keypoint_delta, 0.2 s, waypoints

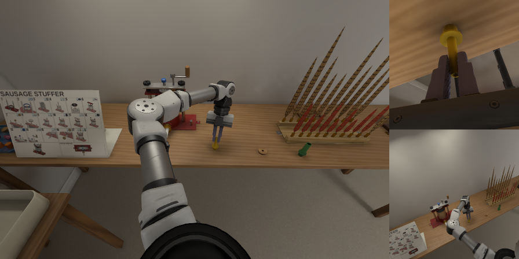R 99 541 483, -11 91 -41, 96 0 -27, 11. Base. Camera 608, 0 70 71, 100 0 0

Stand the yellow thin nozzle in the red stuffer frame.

R500491500510500497488500503 B500500500
